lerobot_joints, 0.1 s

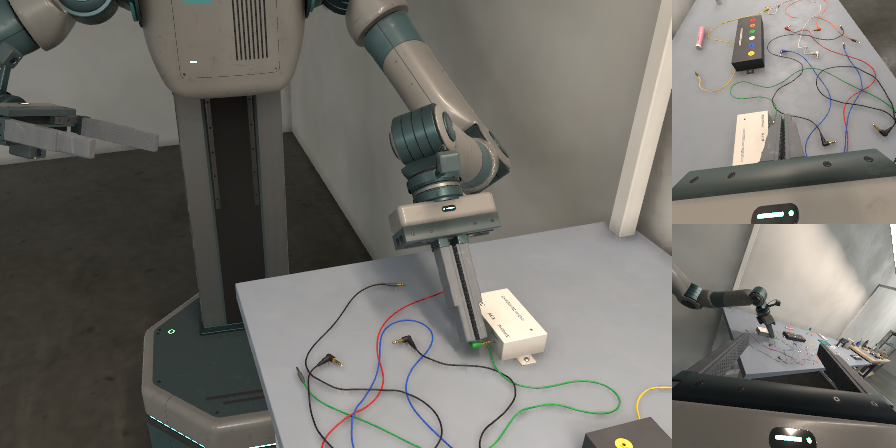R joints 22 66 -25 133 -85 20 -41, 540 -173 213, 53 85 -7, 81 -48 34, 128. L joints 45 25 -34 101 -162 89 39, 786 230 31, 69 6 -72, 8 -100 0, 5. Torso joints 654. Camera 1389 -68 564, -85 18 -50, 21 98 0
{"right_j1.pos": 22.3, "right_j2.pos": 65.7, "right_j3.pos": -24.5, "right_j4.pos": 133.2, "right_j5.pos": -85.4, "right_j6.pos": 20.2, "right_j7.pos": -40.6, "right_grip.pos": 100, "left_j1.pos": 45.1, "left_j2.pos": 24.6, "left_j3.pos": -34.3, "left_j4.pos": 100.7, "left_j5.pos": -162.2, "left_j6.pos": 89.3, "left_j7.pos": 39.0, "left_grip.pos": 4, "t1.pos": 654.4}

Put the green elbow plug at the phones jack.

{"right_j1.pos": 22.4, "right_j2.pos": 65.7, "right_j3.pos": -24.5, "right_j4.pos": 133.3, "right_j5.pos": -85.5, "right_j6.pos": 20.2, "right_j7.pos": -40.5, "right_grip.pos": 100, "left_j1.pos": 45.9, "left_j2.pos": 25.8, "left_j3.pos": -36.0, "left_j4.pos": 100.7, "left_j5.pos": -161.4, "left_j6.pos": 89.0, "left_j7.pos": 41.0, "left_grip.pos": 0, "t1.pos": 654.0}
